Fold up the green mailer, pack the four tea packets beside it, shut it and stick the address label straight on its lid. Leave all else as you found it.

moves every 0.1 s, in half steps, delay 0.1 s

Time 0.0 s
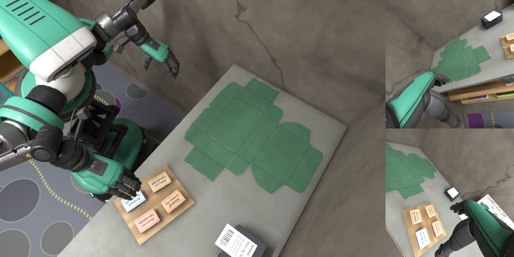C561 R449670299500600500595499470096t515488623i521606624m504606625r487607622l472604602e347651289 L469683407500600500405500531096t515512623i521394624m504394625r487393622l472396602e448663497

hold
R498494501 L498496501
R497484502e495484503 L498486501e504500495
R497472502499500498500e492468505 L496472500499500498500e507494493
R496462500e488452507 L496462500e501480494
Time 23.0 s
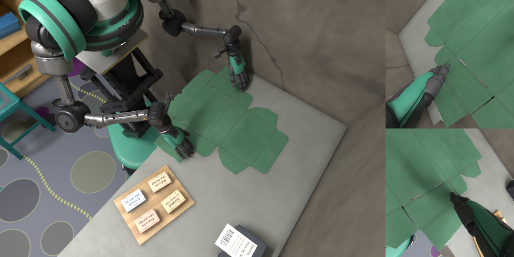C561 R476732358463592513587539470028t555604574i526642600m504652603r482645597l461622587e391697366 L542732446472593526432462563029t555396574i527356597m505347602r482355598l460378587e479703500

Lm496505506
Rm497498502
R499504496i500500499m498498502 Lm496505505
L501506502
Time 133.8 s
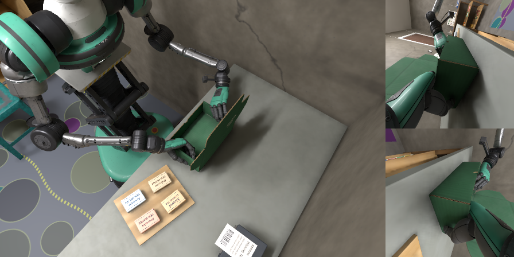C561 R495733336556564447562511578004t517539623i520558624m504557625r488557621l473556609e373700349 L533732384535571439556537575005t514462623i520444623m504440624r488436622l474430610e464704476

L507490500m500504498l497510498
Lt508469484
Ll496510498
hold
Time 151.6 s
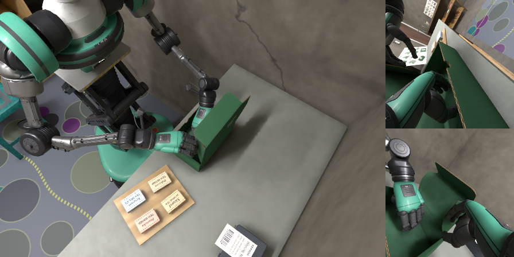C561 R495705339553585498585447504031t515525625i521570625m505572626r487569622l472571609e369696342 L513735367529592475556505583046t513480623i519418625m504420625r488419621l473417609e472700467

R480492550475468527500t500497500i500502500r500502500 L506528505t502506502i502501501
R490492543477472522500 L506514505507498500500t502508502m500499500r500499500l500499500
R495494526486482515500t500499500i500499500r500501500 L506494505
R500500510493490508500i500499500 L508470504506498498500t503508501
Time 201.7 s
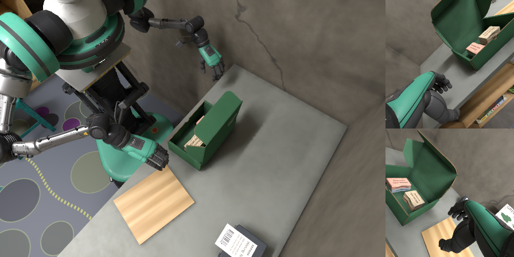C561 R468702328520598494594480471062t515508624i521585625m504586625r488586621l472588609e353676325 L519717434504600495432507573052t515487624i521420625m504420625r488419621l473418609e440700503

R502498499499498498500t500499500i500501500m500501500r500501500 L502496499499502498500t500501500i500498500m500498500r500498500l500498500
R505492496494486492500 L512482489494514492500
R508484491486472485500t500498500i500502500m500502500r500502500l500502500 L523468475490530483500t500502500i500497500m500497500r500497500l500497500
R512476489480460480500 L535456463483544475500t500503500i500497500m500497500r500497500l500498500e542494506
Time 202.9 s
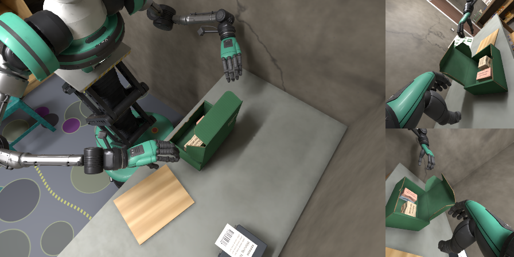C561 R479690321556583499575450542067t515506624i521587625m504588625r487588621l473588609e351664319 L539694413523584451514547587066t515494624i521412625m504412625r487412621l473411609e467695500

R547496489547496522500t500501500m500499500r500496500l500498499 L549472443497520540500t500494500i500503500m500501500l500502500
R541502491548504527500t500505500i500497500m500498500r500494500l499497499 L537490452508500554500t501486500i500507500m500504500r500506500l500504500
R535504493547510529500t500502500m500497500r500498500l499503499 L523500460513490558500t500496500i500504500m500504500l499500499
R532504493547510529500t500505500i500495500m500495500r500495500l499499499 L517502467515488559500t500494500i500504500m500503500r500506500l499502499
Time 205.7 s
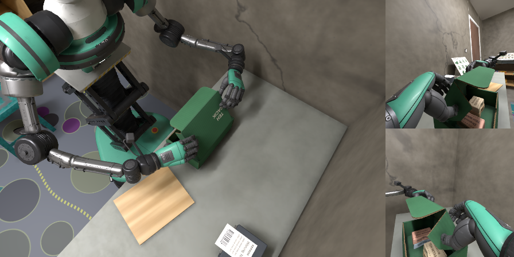C561 R494703343546563562581442498039t515520625i521574625m504573626r488572622l472574609e373687331 L527703387453563438476558578037t515479624i521426625m504428625r488428621l473426609e477698477

R484524512461490482500l500501500 L484524512491512459500t500498500i500501500r500501500l500501500
R487520510459490486500r500501500 L487520510499510458500t500494499i500502500m500501500r500504500l500504500
R489516506458490491500i500497500 L490516507503510458500t500492499i500503500
R491514504458492494500i500498500m500501500r500501500l500501500 L492514506506510458500t500496499i500503500r500501500l500502500
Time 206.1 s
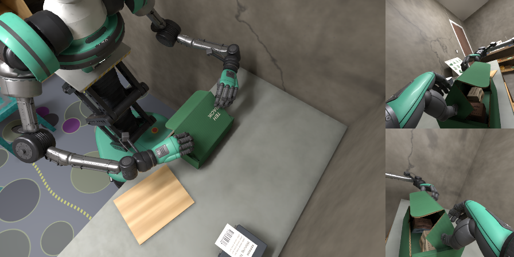C561 R491708345551573545573435522038t515520625i521573626m504572626r487573622l472575609e370689333 L524707389470572438500565576034t515477624i521426625m504428625r488431621l473428609e472700479

R491514504460492493500 L493514508506508458500t500502500i500501500r500498500l500498500
R489518506460494490500t500498500i500500499m500503500r500502500l500502500 L492518509503506458500t500505501
R489526506461498485500 L490526510496504458500t500505501i500499500m500499500r500497500l500497500
R488532507463500478500t500497500r500502500l500502500 L490532510489502458500i500501500r500499500l500499500
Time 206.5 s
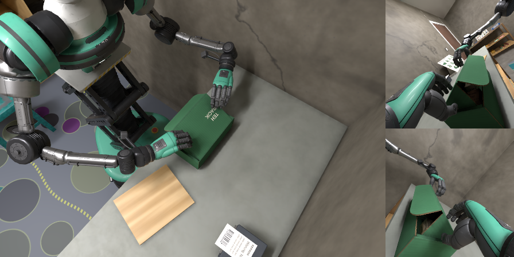C561 R489712345554580524567441545038t515521625i521573625m504574626r487574622l472576609e367687331 L523711391492580441525559577034t515477624i521426625m504429625r487430621l473428609e471700483

R486532505466500475500t500497500i500501500m500502500r500502500l500502500 L490532510485500461500t500502500i500500499m500498500r500499500l500498500
R489528506470500477500i500501500e474514522 L493528508486498465500t500503500i500499500m500497500r500497500l500497500
R494516502483500488500i500501500 L495518504493498480500t500503500i500499500
R498506501495500496500 L498506501498500494500r500498500
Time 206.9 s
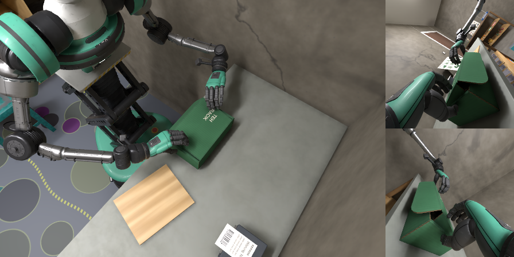C561 R487718346567574506558443559043t515518625i521575625m504576626r487576622l472578609e361690336 L522717393513574434540557572040t515480624i521423625m504426625r487427622l473425609e462703486

hold
hold
R500492493517502502500t500501500i500499501m500499500r500499500l500499500 L507492502498498517500t500499500i500502500m500501500r500501500l500501500
R501482484535504503500t500503500i500501501m500497500r500498500l500497500 L515484504493496533500t500498500i501500500l499500500
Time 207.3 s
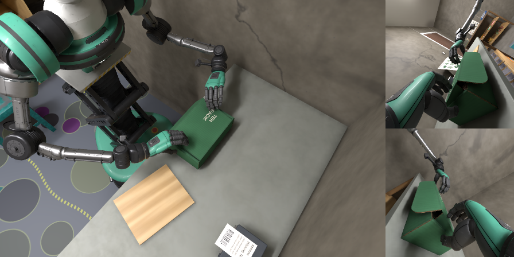C561 R487718346567574506558443558044t515518625i521576625m504576626r487576622l472578609e360691336 L522717393513573433540558571042t515481624i521423625m504425625r487426622l473424609e461703487

R500476477550506503500t500505499i500498500m500498499r500495500l500494500 L522476506491494547500t501494499i500503500r500503500l499503500
R499472476557508502500t500509499i500495499m500497499r500497500l500497500 L524474509488492557500t501492499i500504500m500501500
R498472474561508504500t501509498i500494499m500497499r500495500l500496500 L524472509487492560500m500501500l500503500
R498472474561506504500r500498500l500499500 L524472509487492560500t500495500i500504500m500502500r500502500l500502500
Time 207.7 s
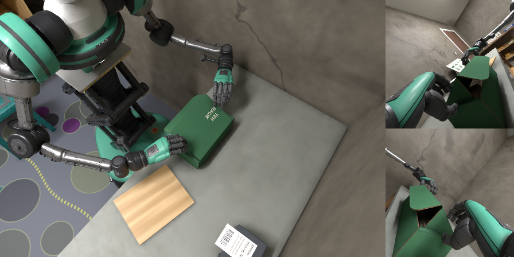C561 R487712342567568530561427530035t515524624i521573625m504573625r487572622l472574609e361693339 L526712394489568427512573567034t516475624i521425625m504426625r487429622l472427609e464702484

R498472474561508504500t500506499i500496500m500497500r500496500l500496500 L524472509487492560500t500496500i500504500m500503500r500501500l500501500
R501474474556508505500t500506499i500496499m500497500r500501500l501500500 L523472510489492556500t499505501i500502500m500501500r500499500l500499500
R507474472529506505500t500507499i500496499m500497500r500501500l500501500e507492490 L517466510500492533500l500498500
R513472468496504505500t499491502i500502501m500501501r500503500l500503500e507478470 L513458510510494507500t499508501i500498500m500498500r500497500l500497500
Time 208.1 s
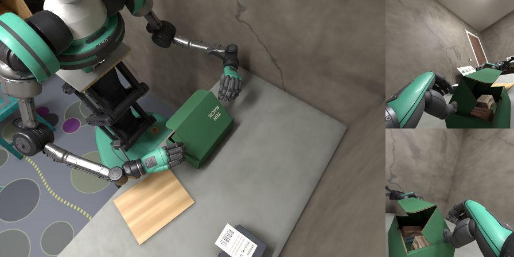C561 R487706337567553552564424494022t516532622i521568625m504570625r487570622l473571609e363695342 L530706396468553421476576561030t515474624i521429625m504429625r487429622l472427609e467702480

R516478468467500503500i500504501e509470458 L506456511521496482500t500505500i500497500m500497500r500496500l500496500
R519486473447498503500i500505501m500503501r500502500l500502500 L500460510529498463500i500498500m500498500r500498500l500498500
R521486474438498504500t500495500m500502500 L496462508531500454500t500505500i500495500m500495500r500495500l500495500
R522486476436498505500m500502500r500501500 L496462508531502454500t500502500i500498500m500498500r500498500l500498500
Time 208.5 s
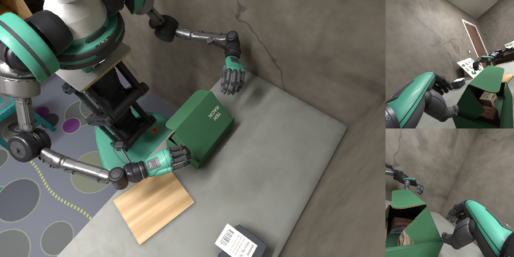C561 R491702330565567536567427515034t514523624i521572625m504571626r487572622l473574609e365690334 L532697399480570431487568573039t515480624i521426625m504426625r487426622l472424609e470699487

R530490480440494510500r500501500l500501500 L496464508530502457500t500506500i500494500m500494500r500494500l500494500
R544498485446490518500t500502500i500498500m500498500r500498500l500498500 L495464506530500457500t500502500i500498500m500499500r500498500l500498500
R566508495464486532500t501504500 L489466498532496466500t500507500i500493500m500494500r500493500l500495500
R583518507481484544500t500501501i500498500 L479466486533492477500t500502500i500499500m500499500r500498500l500499500
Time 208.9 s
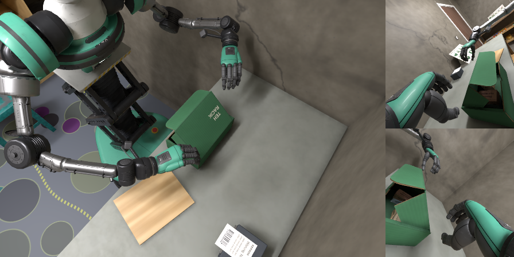C561 R498702325556583508571447547035t515522624i521572625m504572626r487572622l473574609e372681325 L532690401506586450506550587048t515485624i521421625m504421625r487421622l472419610e475694494

R591522514491484552500r500496500l500496500 L467466467534482495500t500507500i500494500m500493500r500493500l500493500
R590524520496486551500t500504499i500497499m500498499r500494500l500494500 L455466451533472510500t500502500i500499500m500498500r500499500l500498500
R581532527499490541500t500503500i500498500m500497500r500498500l500498500 L445468441533466520500t500507500i500493500m500493500r500494500l501496500
R567542535500492530500t500506500i500495500m500495500r500495500l500495500 L444468439530464523500t500502500i500498500m500498500r500499500l500499500
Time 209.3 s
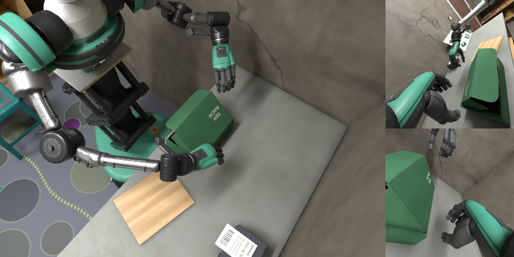C561 R516708328522597508579478557030t515525624i521569625m504569625r487567622l473569609e404670325 L524683393512596475493526596058t515490624i521417626m504416625r487416622l472414610e485687494

R553554543499496516500r500495500l500495500 L454472449524468519500t500507500i500493500m500494500r500493500l500496499
R543560550t500505500i500495500m500495500 L468480464516476515500l500495498
R531556547500500500500t500505500i500495500m500495500r500496500l500496500 L482490483509488508500m500496500r500496500
R519544538t500505500i500495500m500495500 L494496495
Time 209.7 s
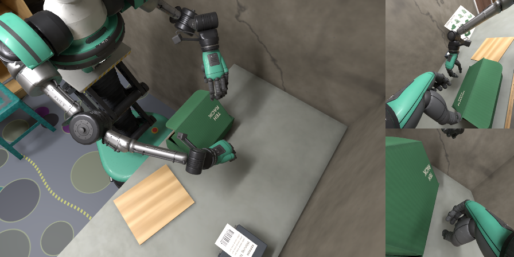C561 R526720337510599509579486560019t515530625i521564625m504564625r487562622l473564609e424664338 L515678384502600493471507595071t515496625i521410626m504410625r487409622l473411609e495683478

R511524522t500502500i500499500m500499500 Ll499497499
Rt500506498i500497499m500498499r500499500
R500500500t500502500i500499500m500499500
Rt500506498i500497499m500498499
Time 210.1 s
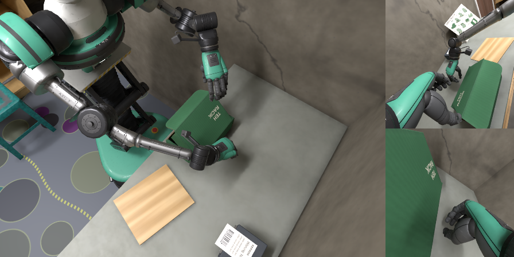C561 R528725341510599509579486560010t515535624i521560625m504561625r487560622l473562609e428665343 L515678384502600493471507595073t515497625i521409626m504409625r487409622l473409609e495682476

R498500501t501508498i500496499m500497499 L497500500500498500500t500499500i500501500m500501500r500501500
R496502511t500498500i500500501m500499500 L488506487505486504500t501496500
R492506519i500501501m500500501 L476514475510474507500t500498500l499500500
R490506523500498500500t499493502 L469518466513468510500t500496500i500501500m500501500r500501500
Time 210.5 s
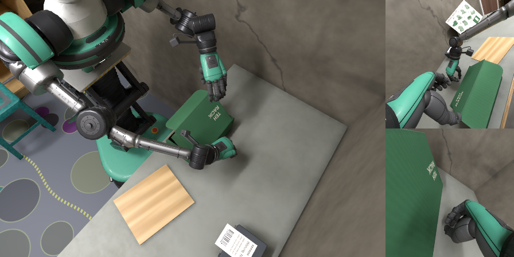C561 R528725343511599508579486560005t516539623i521558625m504558625r487560622l473562609e427666342 L513679382500600496464504593070t515495624i521410626m504410625r487410622l473409609e495683475

R491506522 L467520463514464512500t500491500i500505500m500504500r500502500
R493504518 L467522463516464511500t500499500i500500499m500501500l500499500
L467526467514466509500t500494500i500503500m500503500r500503500l500501500
R500500503 L473538478509476506500t500503500i500501500m500501500l500499500
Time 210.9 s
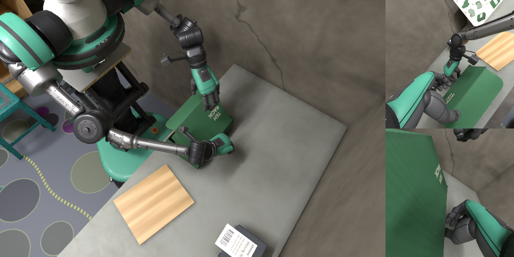C561 R526727347511599508579486560011t515534624i521559625m504559625r487560622l473562609e424669341 L505684375491599506442490581063t515491625i521412625m504412625r487411622l472410609e495683462

L480550490504488502500t500499500i500504500m500503500r500502500l500502500
L486548501498498497500t500499500i500502500m500501500r500503500l500503500
R498498501 L489538506490502490500t501490499i500505500m500502500r500506500l500506500
L490528507488504484500t500497500m500504500r500504500
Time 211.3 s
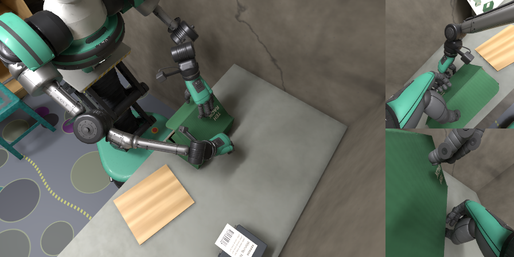C561 R526727347511599509579486560011t515534624i521559625m504559625r487560622l473562609e424670341 L501694373491599507435489575059t515490625i521415625m504414625r487415622l473413609e491686461

L490524507487506482500t500496500i500505500m500505500r500505500l500505500
L490522507484506479500i500504500m500505500r500504500
L492522506481506474500t500497500i500499500m500505500r500505500l500504500
L492520506480506470500t500499500i500501500m500501500r500504500l500504500
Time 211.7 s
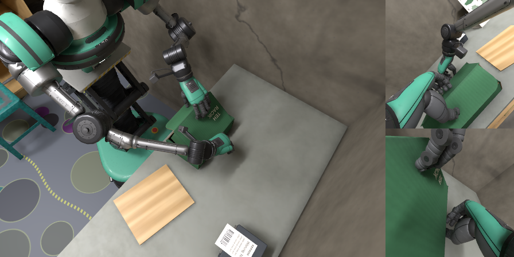C561 R526727347511599509579486560011t515534624i521559625m504559625r487560622l473562609e423670341 L500699374505600495438507578050t515486625i521421625m504420625r487421622l473419609e488690471

L494520505477504467500t500493499i500503500m500501500r500504500
L495518504476504465500t500493499i500505500m500501500l500502500
L497518502477504467500i500505500r500503500l500502500
L496518501477504467500t500494500i500505500m500503500r500503500l500503500
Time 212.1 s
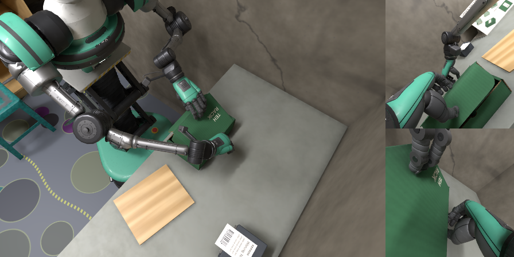C561 R526727347511599509579486560011t515534624i521559625m504559625r487560622l473562609e423670341 L500702374529593479445534576044t515482624i521423625m504422625r487425622l473423609e484692483

L498520501477506467500t500494500r500503500l500504500
L497522502477506467500t500494500m500503500r500503500
Rt501500500 L495526504481506469500t500493499i500504499m500503499r500503500l500503500
L490532507492504483500i500504499r500503500l500503500
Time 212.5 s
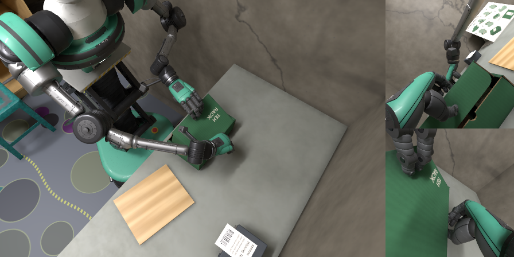C561 R526727347511599509579486560011t514534624i521559625m504559625r487560622l473562609e423670341 L499706375549579464459558570038t515479624i521426626m504425625r487429622l473426609e478693493

L486536508502502499500t501494499i500505499m500502500
L487534510504504509500
L489526508502506513500t500497500i500504500
L492516509500504513500t500501500i500501500
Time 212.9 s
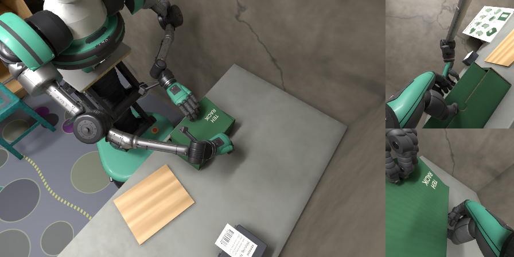C561 R526727347511599509579486560011t515534624i521559625m504559625r487560622l473562609e423670341 L497712376548579462461558572033t516475624i520426625m504427625r488431622l473429609e474693497

L493512508497504510500i500499500m500500499e508488514
L495510506496504508500t499503500m500499499r500499500l500499500
L495508506496504508500t500501500i500502499m500500499r500501500l500501500
L493508508494504509500t500502500i500502500m500499500r500499500l500499500
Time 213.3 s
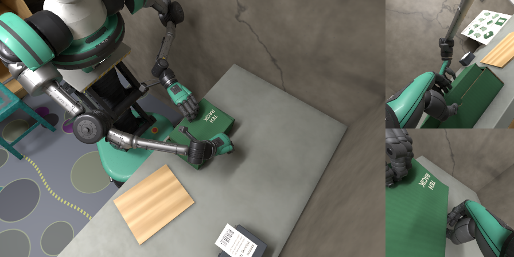C561 R526727347511599509579486560011t515534624i521559625m504559625r487560622l473562609e423670341 L495715378541581459459557571037t515477624i520423625m504426624r487431622l473429609e475691500

L495508506494504509500t500504500i500499500m500497500r500497500l500497500
L495508506496504508500t500511500i500492500m500490500r500488500l500488500
L495508506496504508500t500505501i501497500m500495501r500492500l500492500
L495510506494504509500t500508501i501493500m500491501r500489500l500493500
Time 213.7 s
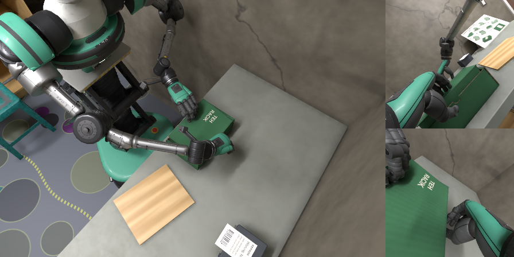C561 R526727347511599509579486560011t515534624i521559625m504559625r487560622l473562609e423670341 L494717379535582454458557570049t515483624i520419625m504420624r487424622l473422609e475689503

L495514506496504508500t500503501i501497500m500497501r500495500l500496500
L494524505496502505500t500509500i501491500m500492500r500491500l500491500
L494528502i501492500m500493500r500493500l500494500
L496530501m500493500
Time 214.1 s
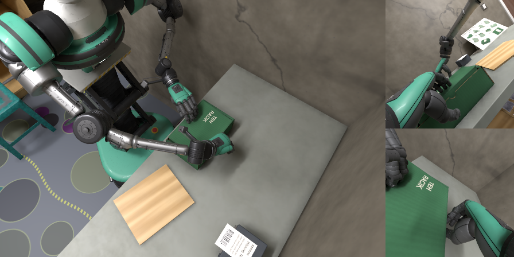C561 R526727347511599509579486560011t515534624i521559625m504559625r487560622l473562609e423670341 L492721380530582451456557569063t515490625i521411625m504412625r487415622l473413609e474688506

L498530501t500503500i500499500l500498499
L500520500i500502500
L500508500i499504500m501501500l500498500
Lm501503500l500501501
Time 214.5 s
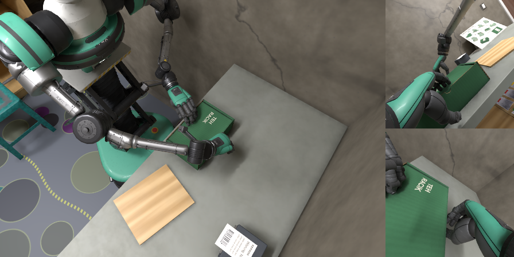C561 R526726347511599509579486560011t515534624i521559625m504559625r487560622l473562609e423670341 L492725380530581450457558569073t515495625i522407625m504405625r487411622l473410609e471690506

Li499505500m501504500r500501500l500501501
Li500506500m501505501l499500500
Lm501506501l500499500
Li500506501m501506501
L499506498i499506501m500507501e484508499
Lm500508501e462518499
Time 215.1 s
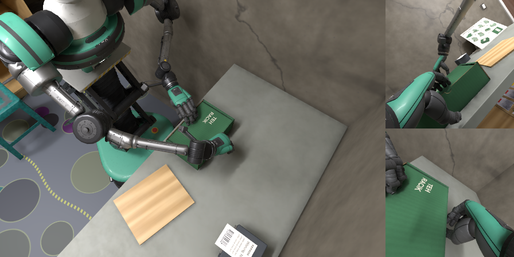C561 R526727347511599509579486560011t515534624i521559625m504559625r487560622l473562609e423670341 L492725380531581450457558569072t515495625i521409625m504406625r487411622l473410609e471690506

L497506500i499506500m500508500e449524499
L497506500504502502500e445524497
Li500506500m501508499e459518496
Lm502509499
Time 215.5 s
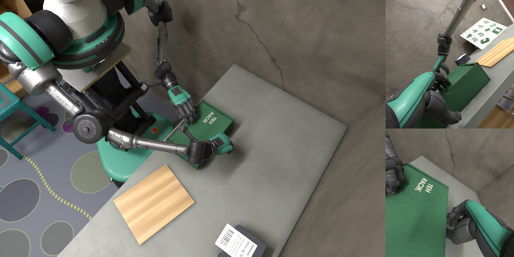C561 R526727347511599509579486560011t515534624i521559625m504559625r487560622l473562609e423670341 L492724380530581450457558569070t515495625i520411625m503408626r487411622l473411609e461695506

L498508501501500502500
hold
Li501505500m501509500
hold
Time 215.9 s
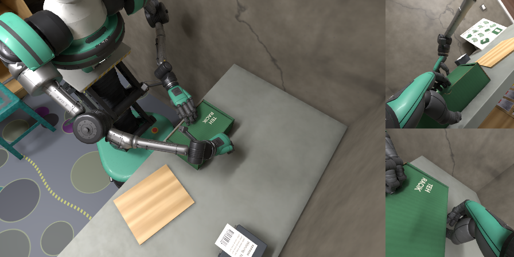C561 R526727347511599509579486560011t515534624i521559625m504559625r487560622l473562609e423670341 L492724380530581450457559569069t515495625i521411625m504409625r487411622l473411609e458696506

R500490487 L498494501
R498474471500502500500t500499500i500501500m500501500r500501500l500501500 L498474501504500502500m500506500r500501500l499500500
R488456461500504500500i500502500m500502500e483484468 L513456500513498500500t500499500i500502500m499501500r500504500l499503500
R475444461i500501500m500501500 L529448498524498502500t500491500i499504500m499499500r500505500
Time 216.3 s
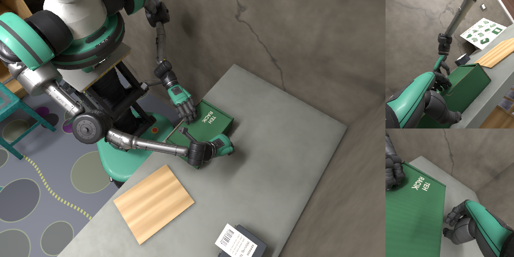C561 R526724344511599509579486560011t515534624i521559625m504559625r487560622l473562609e423668340 L492722380530582451456557569064t515495625i521415625m505416625r487412622l473411609e459695506

R461432462500502500500t500497500i500503500m500504500r500503500l500503500 L542452499534496502500t500501500i500501500m500501500r500501500
R452418463t500499500i500501500m500501500r500501500l500501500 L547458499541494501500t500497500i500502500m500504500r500503500l499499499
R443414461502510496500t500495500i500505500m500505500r500505500l500505500 L550462500544494502500t500497500i500503500m500505500r500504500l499497498
R436416455503524490500t500499500i500501500m500501500r500501500l500501500 L550462500544496502500i500504500m500505500r500505500l499498498
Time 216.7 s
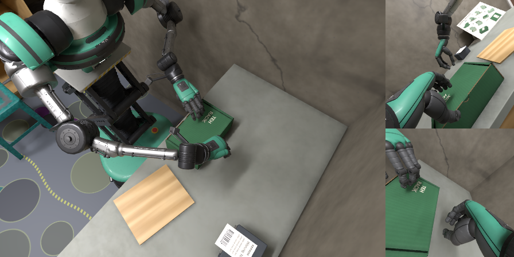C561 R519710336511599508580486558016t515531624i521562625m504562625r487563622l473565609e414666329 L500713381530591472454540579060t515492625i521418625m504416625r487415622l473417611e476692499

R431426452502538483500t500494500i500506500m500506500r500506500l500506500 L550462500543496500500i500505500m500505500r500505500l499503498
R430434450506550478500t500499500i500501500m500501500r500501500l500501500e374498453 L547462499540498503500t500496500i500505500m500505500r500505500l500505498
R433438451506556475500t500494500i500506500m500506500r500506500l500506500 L546464501534506505500t500496500i500505500m500505500r500505500l500503499
R434438452505558474500t500499500i500501500m499500500r500501500l500500499 L541464501526516508500t500495500i500505500m500505500r500505500l500505500
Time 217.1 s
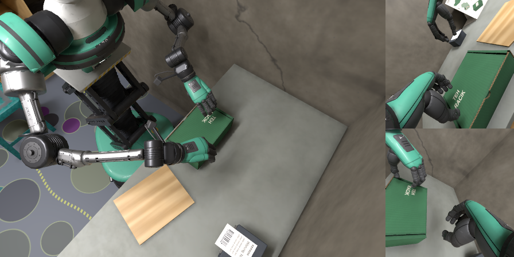C561 R505693325525597505590475535024t515527624i521566625m504567625r487567622l473569609e390666318 L511705382529596502452513587049t515487625i521423625m504422625r487421622l473420609e488689483

R433436455505558474500t500494500i500506500m500506500r500506500l500506500 L534466502517526512500t500496500i500505500m500505500r500505500l500506500
R433436455505558474500t500499500i500501500m500500499r500501500l500501500 L530466503510534517500t500495500i500505500m500505500r500505500
R441442459505552476500t500494500i500506500m500506500r500506500l500506500 L528464501503542520500t500495500i500505500m500505500r500505500l500505500
R453454465506542481500t500495500l500504500 L526464501498546521500t500494500i500505500m500505500r500505500l500505500
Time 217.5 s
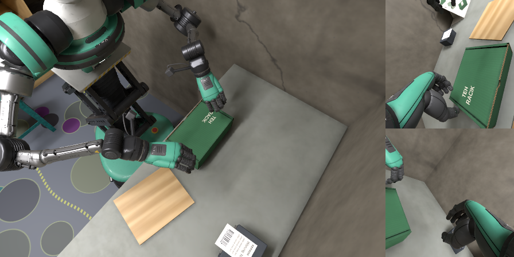C561 R491679314544590493590456494032t515523624i521571625m504570625r487571622l472573609e366663314 L518698382522597512469496595038t515482625i521429625m504428625r488428622l473426609e495682478

R469470476503528488500l500504500 L526466501497546522500t500495500i500505500m500505500r500506500l500505500
R486488488501514494500m500502500 L526466501498546524500t500494500i500505500m500505500r500505500l500505500
L524466499498544521500t500494500i500504500m500505500r500505500l500505500
R502500499 L519470498497538520500t500494500i500503500
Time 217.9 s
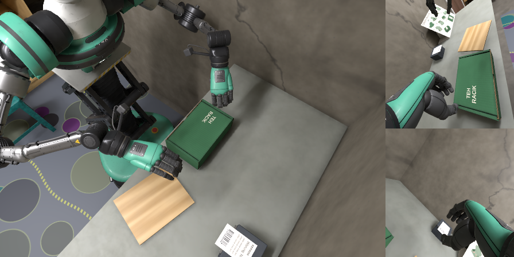C561 R484671309551585484581447475041t515519624i521575625m504574625r487575622l473577609e357662316 L523691382509599505504495600026t515476625i521435625m504434625r488434622l473432609e500676476

L512480499498526514500t500495499m500501500
Lt500489497i500506499m500503499
Lt499499500i500499500m499500500
Lt499501500i500499500m499500500
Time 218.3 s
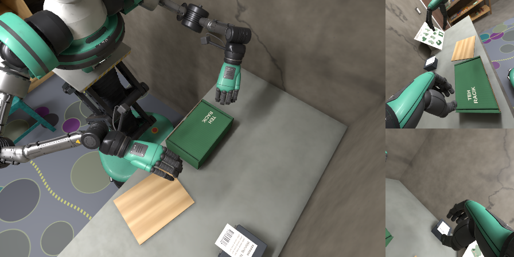C561 R484671309550585484581447475041t515519624i521575625m504575625r487575622l473577609e358662316 L526686382500600503524497597014t516468624i521439625m504438625r488437622l473435609e502673471

Lm500499500
R500508500e502518503 L500508500e503506500
R502524499e506542505 L500524500e504522499
R502542499501502502500e506560505 L500540500501500502500e506540498
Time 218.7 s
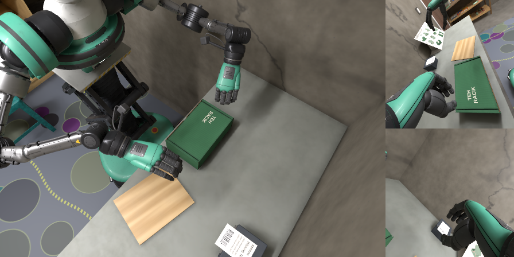C561 R484672309550585484581447475041t515519624i521575625m504575625r487575622l473577609e358664316 L525687382500600503523497597016t515469624i521438625m504438625r488437622l473435609e502674471

R500552497e506566505 L502552499e506550501
R500554500e504568505 L502552499e506550501
R500546500e504562505 L500546500e507548502
R498536501e506556501 L498538501e508544501
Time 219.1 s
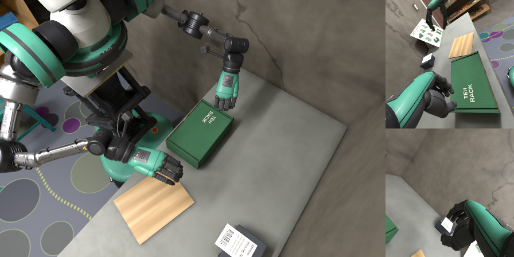C561 R484683308549585484581448474041t515519624i521575625m504575625r487575622l473577609e359677317 L526698382499600504523497597016t515469624i521438625m504438625r488437622l473435609e503683472

R498530501e506554498 L498530501e510542500
R498518501e508550497 L498518501e513538498
Re507532500 L500502500499500498500
R500496500499500498500
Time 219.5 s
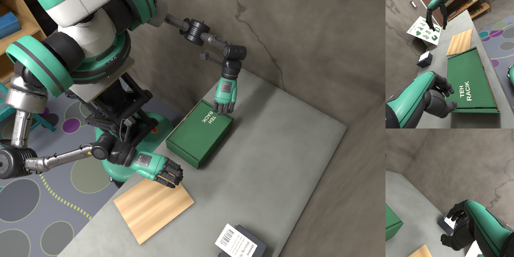C561 R484690309550585484581448474041t515519624i521575625m504575625r487575622l473577609e360689317 L525705382499600503523497597016t515469624i521438625m504438625r488437622l473435609e505693472

hold
hold
hold
R501502502
